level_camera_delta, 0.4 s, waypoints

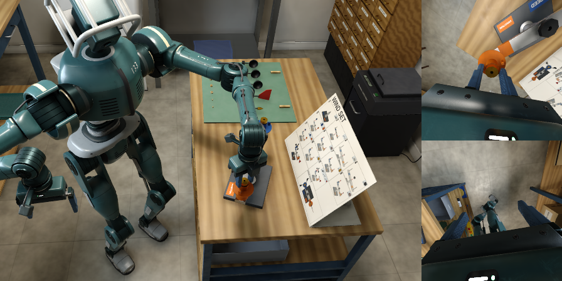R -406 917 561, 0 100 -1, -98 -1 -19, 110. L 145 968 715, 0 100 -1, 88 0 47, 35. Base. Camera 1182, 3 74 67, 100 -4 0

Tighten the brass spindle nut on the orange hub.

R500500500500500499500 L499500500500406501500 B500500500
